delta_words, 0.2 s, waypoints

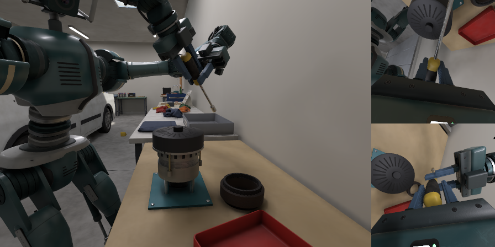R 18 -53 551, 48 74 47, 54 -68 50, 42. L 32 -24 565, -48 71 -51, 73 0 -69, 26. Base. Camera 327, 0 19 98, 100 0 0

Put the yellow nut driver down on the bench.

R left 10 up 15 near 10 tipaway 0 L up 1 tipaway 0 close 26
